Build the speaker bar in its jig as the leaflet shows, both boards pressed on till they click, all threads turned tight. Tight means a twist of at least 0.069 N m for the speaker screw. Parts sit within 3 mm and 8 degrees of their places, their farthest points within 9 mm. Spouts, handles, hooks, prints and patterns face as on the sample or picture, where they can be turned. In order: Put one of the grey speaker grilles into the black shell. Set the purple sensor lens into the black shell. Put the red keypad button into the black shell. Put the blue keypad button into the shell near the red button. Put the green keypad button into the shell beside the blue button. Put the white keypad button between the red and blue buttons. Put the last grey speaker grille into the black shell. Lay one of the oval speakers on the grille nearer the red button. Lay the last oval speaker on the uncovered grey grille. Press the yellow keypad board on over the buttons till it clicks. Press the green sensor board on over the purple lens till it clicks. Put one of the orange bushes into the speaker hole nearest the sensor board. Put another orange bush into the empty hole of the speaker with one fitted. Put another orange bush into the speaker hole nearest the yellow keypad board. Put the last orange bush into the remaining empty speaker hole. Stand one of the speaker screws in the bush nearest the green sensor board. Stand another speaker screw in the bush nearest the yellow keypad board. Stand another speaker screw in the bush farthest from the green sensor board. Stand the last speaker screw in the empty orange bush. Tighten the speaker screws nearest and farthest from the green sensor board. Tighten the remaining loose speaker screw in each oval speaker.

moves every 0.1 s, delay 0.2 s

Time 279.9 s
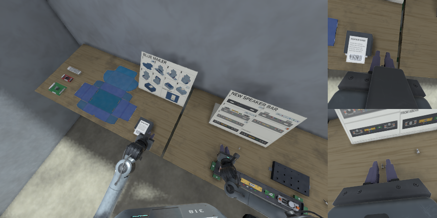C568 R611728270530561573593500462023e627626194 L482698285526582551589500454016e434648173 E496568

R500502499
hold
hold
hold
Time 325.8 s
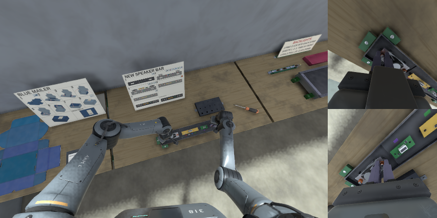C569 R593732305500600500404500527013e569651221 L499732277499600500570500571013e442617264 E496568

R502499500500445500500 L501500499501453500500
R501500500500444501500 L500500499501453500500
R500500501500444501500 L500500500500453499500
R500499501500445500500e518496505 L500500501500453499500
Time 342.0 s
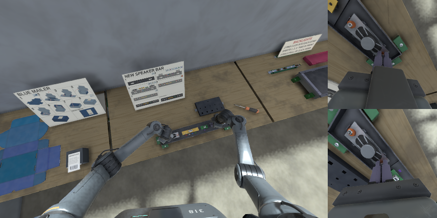C568 R598728310500600500468500405007e592642231 L504728284500600500433500426008e440640242 E496568

R500501500500536500500 L499500500500557500500
R500501500500535500500 L499500500500557500500
R500501500500535500500 L499500500500557500500
R500501500500535500500 L499500500500557501500
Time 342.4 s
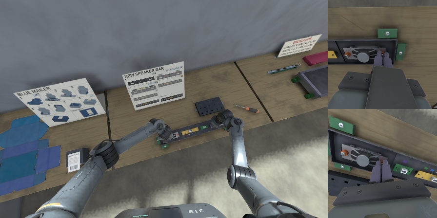C569 R593731305500600500425500434007e582648224 L499732277500600500400500502008e435637245 E496568

R500501500500535500500 L499500500500557501500
R500501499500535500500 L499500501500557500500
R500501499500535500500 L500500501500557500500
R500501499500535500500 L500501501500557500500e506485514
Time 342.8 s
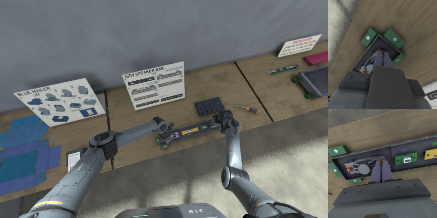C569 R593731305500600500402500481008e576650222 L499732277500600500437500578008e436629254 E496568

R500501500500535500500 L501501501500557500500
R499501500500534500500 L501501501501557500500
R499501500500532500500 L502501500501553500500
R499501500500520500500 L502501500500533499500
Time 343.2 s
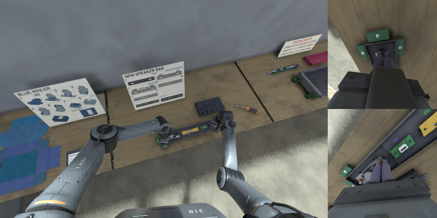C569 R593731305500600500404500528007e571651221 L499731277500600499508501600008e438622261 E496568

L501501499500512499500
L501501499500502500500
hold
hold
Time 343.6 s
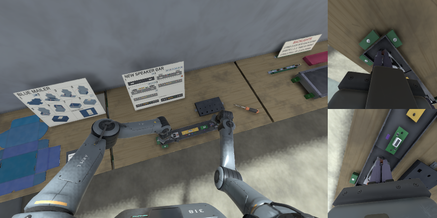C568 R598728310500600500418500558007e572648227 L503728284500600500558500582008e444614272 E496568

R499501500500500500500 L501501499500500500500
hold
L501501499500500500500
hold
R499501500500500500500
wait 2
R499501500500501500500 L501501499500500500500
L501501499500501500500
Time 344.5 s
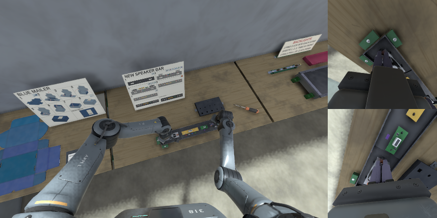C569 R593731305500600500417500556007e569651221 L499731278500600500557500582008e441617264 E496568

hold
hold
R499501500500501501500
hold
